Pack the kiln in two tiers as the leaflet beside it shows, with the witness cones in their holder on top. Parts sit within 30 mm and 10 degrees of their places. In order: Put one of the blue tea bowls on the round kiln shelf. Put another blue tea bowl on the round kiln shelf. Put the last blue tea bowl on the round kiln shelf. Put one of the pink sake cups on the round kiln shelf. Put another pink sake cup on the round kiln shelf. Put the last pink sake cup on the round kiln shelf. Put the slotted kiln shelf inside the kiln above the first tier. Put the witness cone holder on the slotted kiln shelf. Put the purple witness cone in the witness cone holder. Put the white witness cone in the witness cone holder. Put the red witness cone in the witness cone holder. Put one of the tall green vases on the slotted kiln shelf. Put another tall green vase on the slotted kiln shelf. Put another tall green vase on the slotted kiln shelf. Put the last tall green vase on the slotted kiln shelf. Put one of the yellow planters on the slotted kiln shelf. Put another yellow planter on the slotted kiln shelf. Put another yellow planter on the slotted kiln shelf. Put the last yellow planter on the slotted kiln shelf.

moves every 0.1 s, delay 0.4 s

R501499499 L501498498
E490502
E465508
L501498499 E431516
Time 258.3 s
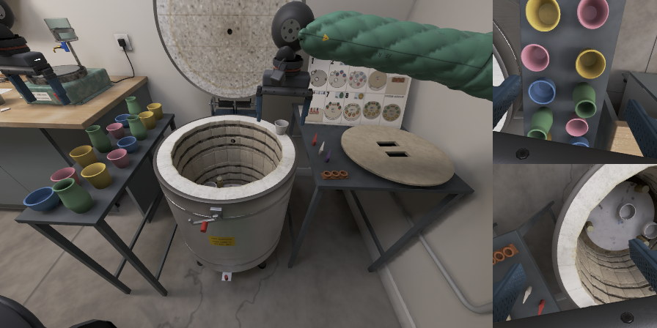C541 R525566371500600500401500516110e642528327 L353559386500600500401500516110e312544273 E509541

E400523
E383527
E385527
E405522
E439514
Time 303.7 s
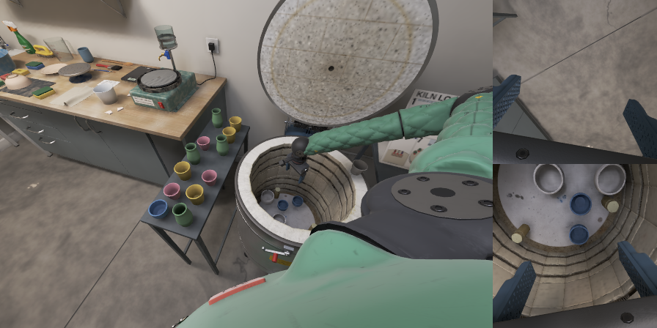C550 R563695396504600503448500585088e654567351 L285555258500600500414500450110e325540145 E470550

R481450486500501499500
R474454484500501499500
R468458483500502499500e490499514
R463466482501502499500
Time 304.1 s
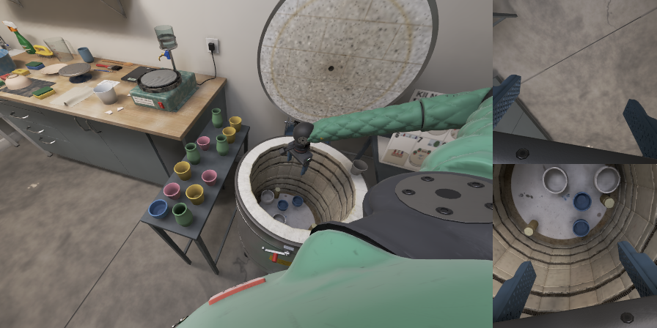C550 R559672392505600504449500586088e659560346 L285555258500600500414500450110e325540145 E470550

R457471481501501499500
R453480479500501499500
R452486480500501499500
R449491480500501499500
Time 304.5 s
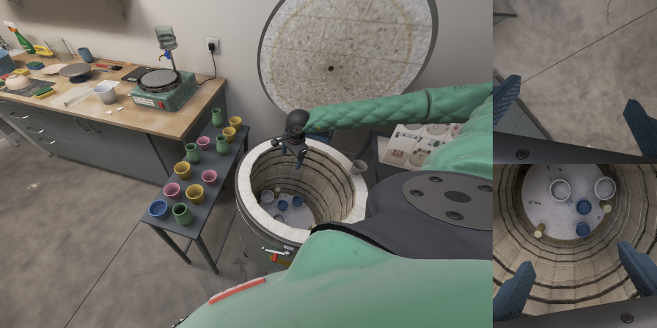C550 R546654386507600505451499587088e657559349 L285555258500600500414500450110e325540145 E470550

R449496480500501499500e452519540
R449499480501501499500e447517540
R449501480501501499500
R450503481
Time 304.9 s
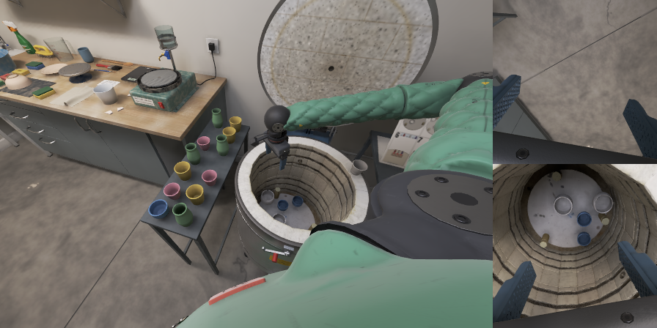C550 R526648377509599505452500588088e643566362 L285555258500600500414500450110e325540145 E470550

R449503481500501500500
R449503481500501499500
R450503481501501499500e437519525
R449503480501501500500e436517522
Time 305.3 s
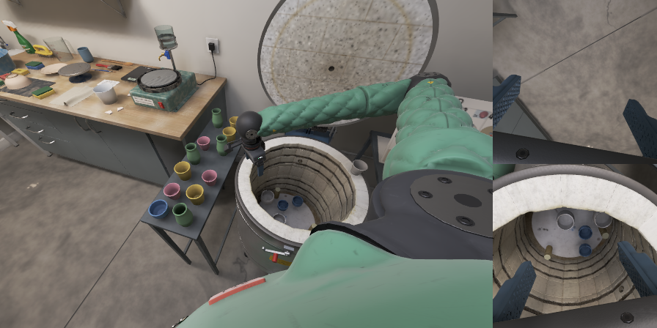C550 R504649369511599506454500589088e623573377 L285555258500600500414500450110e326540145 E470550

R449502480501501500500e436515519
R449502480500501499500
R450502482500501499500
R449503481500501500500
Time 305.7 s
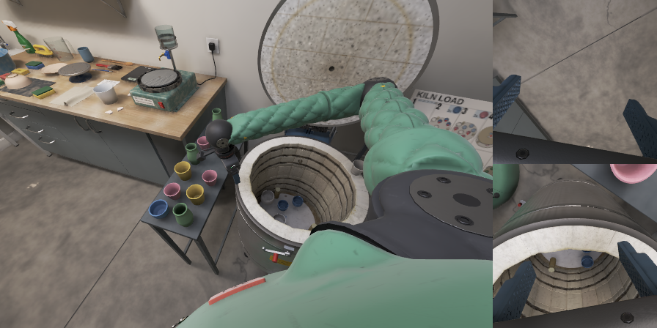C550 R483651361512599506455500589088e598581387 L285555258500600500414500450110e326540145 E470550

R451503481501501500500
R450502480501501500500
R450502481
R448502481500501500500
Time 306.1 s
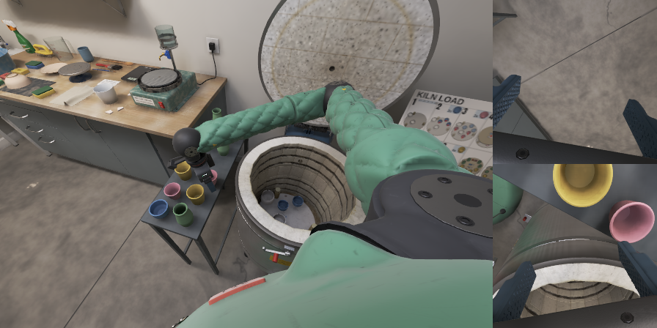C550 R461652353514599506457500590088e572587392 L286555258500600500414500450110e326540145 E470550

R450503482
R452502482501501500500
R457502483
R464501485
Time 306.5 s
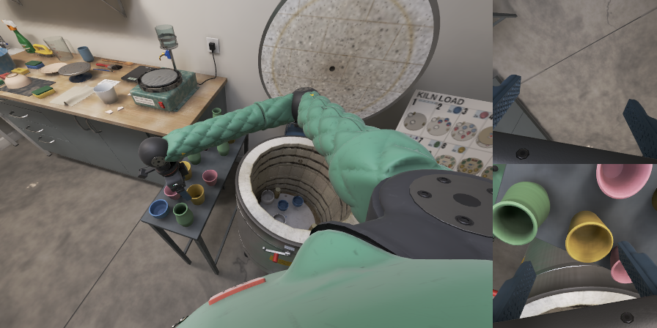C550 R439653345515599507458500591088e547592391 L286555258500600500414500450110e327540145 E470550

R471501488500500500500
R484500494
R495499498
hold
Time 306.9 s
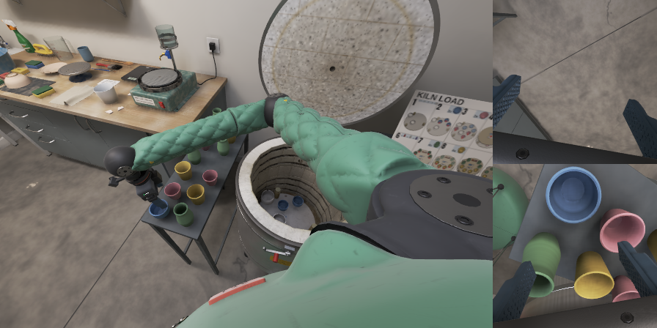C550 R421655338516599507459500591088e527595388 L286555258500600500414500449110e327540145 E470550

hold
hold
hold
R501498499
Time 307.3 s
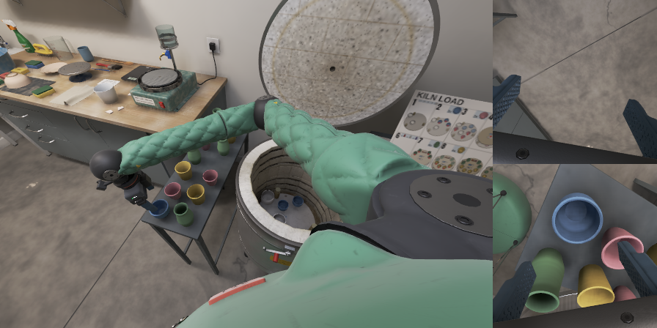C550 R416655336516598507459500591088e522596386 L287555258500600500414500450110e327540145 E470550

hold
R502498499
R502499499
hold
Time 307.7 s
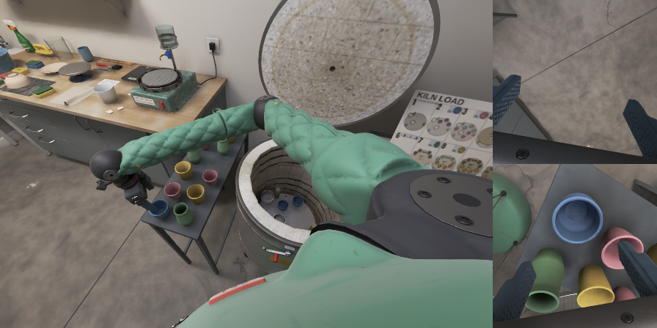C550 R416655336516598507459500591088e522596386 L286555258500600500414500450110e327540145 E470550

hold
R500511503500500500508
R498524506
R499534506
R500536503
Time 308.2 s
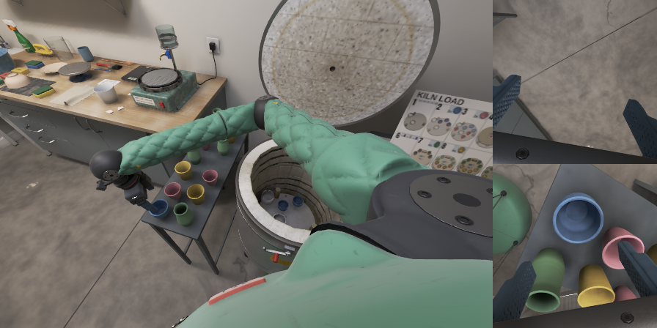C550 R416655336516599507459500591088e522596386 L286555258500600500414500450110e327540145 E470550

R501535500
R501531500
R501524499
R501518500
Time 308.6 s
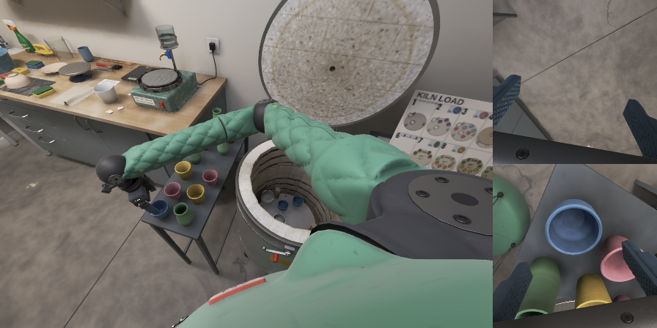C550 R415666338516598507459500591096e522601384 L286555258500600500414500450110e327540145 E470550

R501509499
hold
hold
hold
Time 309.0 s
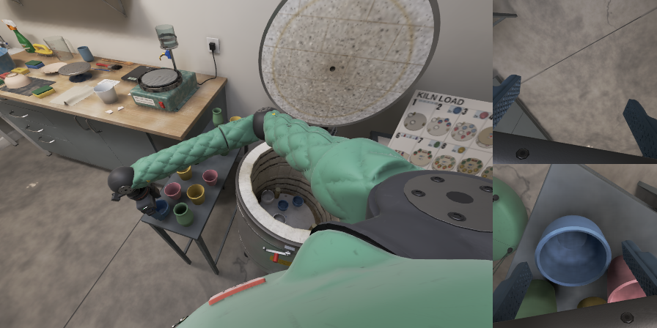C550 R415678338516598507459500591096e522606382 L286555258500600500414500450110e327540145 E470550

R501499500500500500494
hold
R501498500500500500494
hold
R502498500500500500494
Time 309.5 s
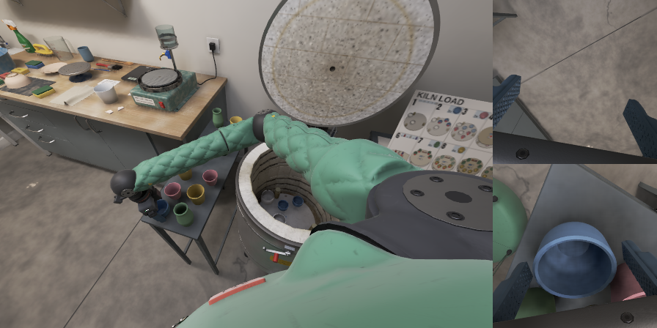C550 R415680338516598507459500591096e522606382 L286555258500600500414500450110e327540145 E470550

R502499499
R501499499500500501494
hold
R501499500500500500494
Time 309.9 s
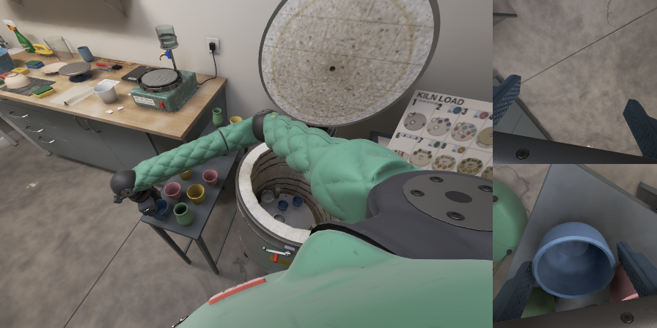C550 R415680338516598507459500591080e522606382 L286555258500600500414500450110e327540145 E470550

hold
R501499500500500500494
hold
R502490500
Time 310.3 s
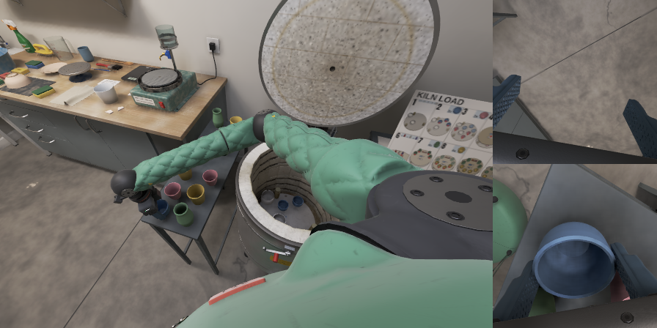C550 R415680338515599507459500591072e522606382 L286555258500600500414500450110e327540145 E470550

R502476500
R502460500
R502449499
R508445501500501500500
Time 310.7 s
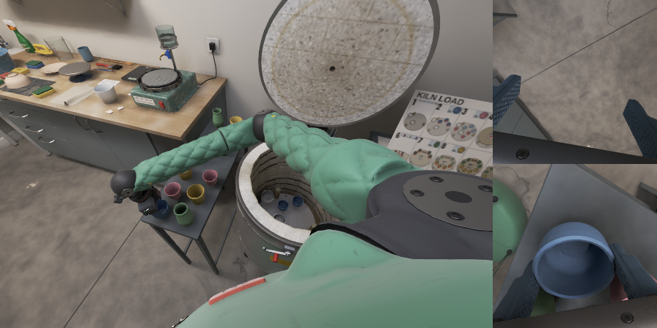C550 R415679338516599507459500591071e523606382 L286555258500600500414500450110e327540145 E470550

R518447503
R532455508500502500500
R543469511
R551482513500502499500
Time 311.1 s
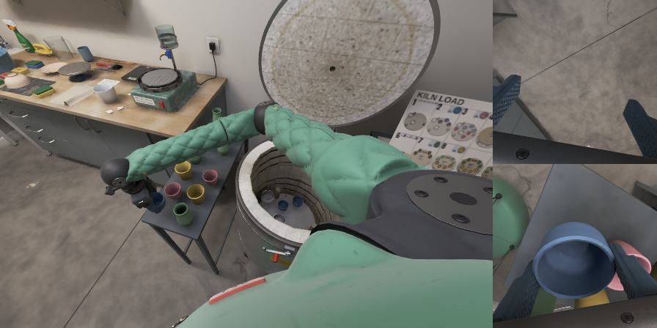C550 R416661338515599507459500591071e523597386 L286555258500600500414500450110e327540145 E470550

R556491514500502499500
R557497514500502499500
R557499515500502500500
R556500514500502500500
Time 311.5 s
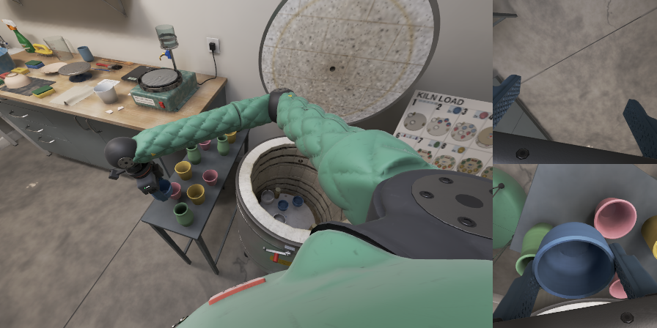C550 R432647343515599507461500592071e539590391 L287555258500600500414500450110e327540145 E470550

R557499514
R556499514500502499500
R556499515
R556499514500502500500e557486490
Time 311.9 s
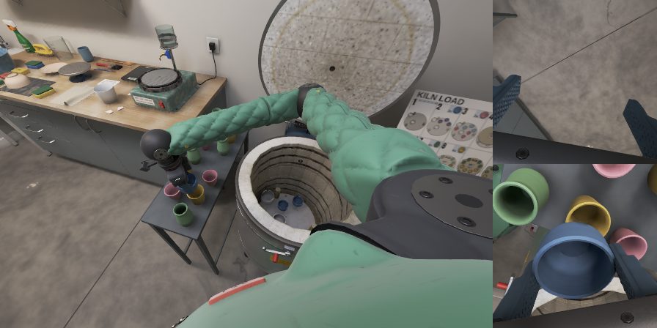C550 R455646349515599507464499593071e563588393 L286555258500600500414500450110e327540144 E470550

R557499514500502500500
R555498514500503500500
R555499514
R555499514500502500500
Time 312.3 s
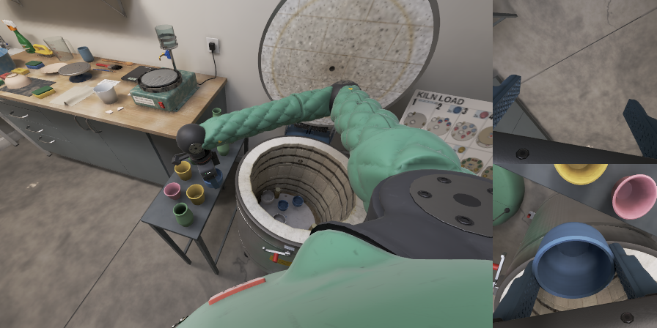C550 R478647355516599506466499594071e589583389 L286555258500600500414500450110e326540144 E470550

R557499515500502500500
R556499514500503500500
R556499514
R556499514500502499500e548477469
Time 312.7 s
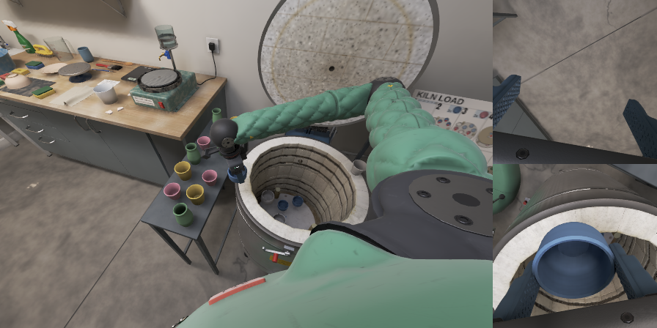C550 R500647361516599506469499595071e615577380 L285555258500600500414500450110e326540144 E470550

R556499515500503499500
R555499515500503500500
R555500514500502500500
R556502514500502500500
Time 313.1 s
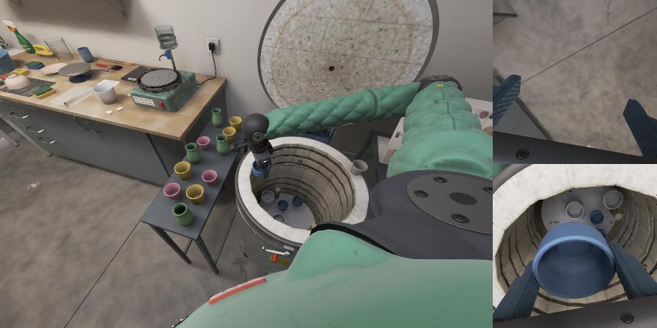C550 R523647368517598505472500596071e638568367 L285555258500600500414500450110e325540145 E470550

R555505514500502500500
R554511513500502500500
R554517513500503500500
R550523512
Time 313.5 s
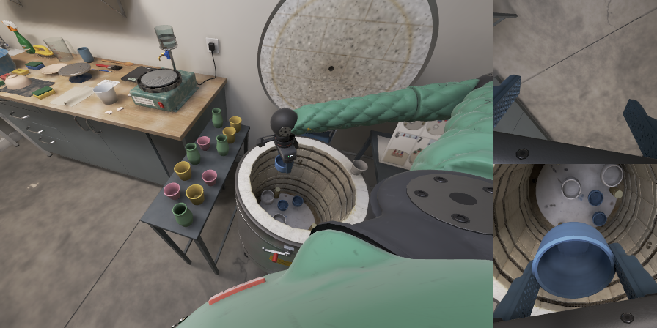C550 R545647374517598504476500597071e656559350 L285555258500600500414500450110e325540145 E470550

R547530511500502500500
R541535509500502500500
R536541508501503500500
R530545506
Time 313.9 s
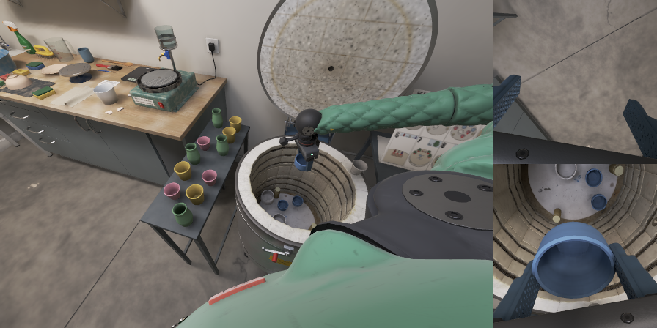C550 R567654380517599504479500598071e667552336 L285555258500600500414500450110e325540145 E470550

R525549504500502500500
R521551502500502500500
R518552502501502500500
R515553501501502500500
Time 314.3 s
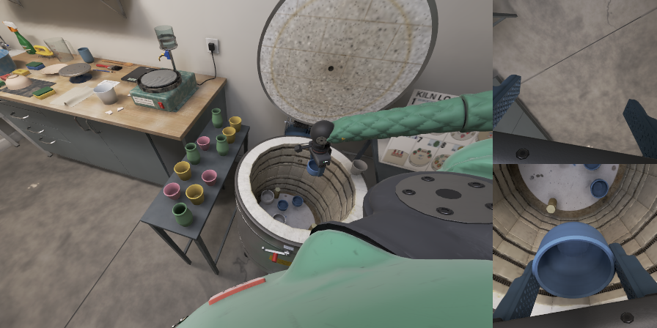C550 R582672384517599503482500598071e668551333 L285555258500600500414500450110e325540145 E470550

R514553501500502500500
R514552501500502500500e484523520
R514554501500502500500e482524521
R513552502501502500500e482523520
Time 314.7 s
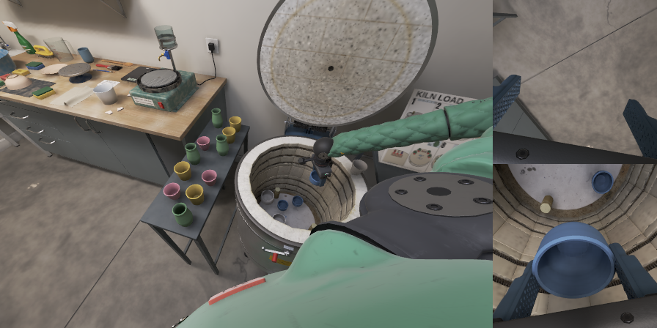C550 R590694385517598503485500599071e665557338 L285555258500600500414500450110e325540145 E470550

R514552500
R514552501500501500500
R513553501500502500500
R511552501
